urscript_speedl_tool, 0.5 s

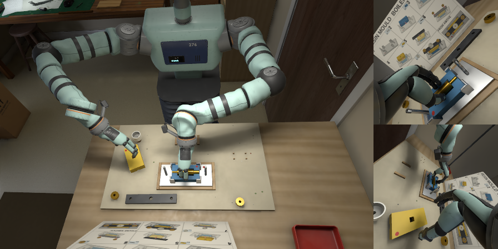R -263 682 402, 0 100 0, 87 0 -49, 70, tips 12 -2 104, 20 80 105, 6 81 105. L -56 742 337, 1 100 0, 4 0 100, 19, tips 12 -23 104, 20 -55 105, 6 -55 105. Base. Camera 1683, -5 81 59, 100 7 0

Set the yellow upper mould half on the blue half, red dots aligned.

speedl(in_tool([0.016, -0.003, 0.060, 0.02, 0.00, -1.16]), a=5) # right
rq_move(34) # right
set_thumb([0.000, 0.000, 0.000]) # right
set_index([0.000, 0.000, 0.000]) # right
set_middle([0.000, 0.000, 0.000]) # right
speedl(in_tool([-0.019, 0.004, -0.095, 0.00, 0.00, 0.03]), a=5) # left
rq_move(173) # left
set_thumb([0.000, 0.003, 0.000]) # left
set_index([0.000, -0.002, 0.000]) # left
set_middle([0.000, -0.004, 0.000]) # left
set_base([0.000, 0.000, 0.000])
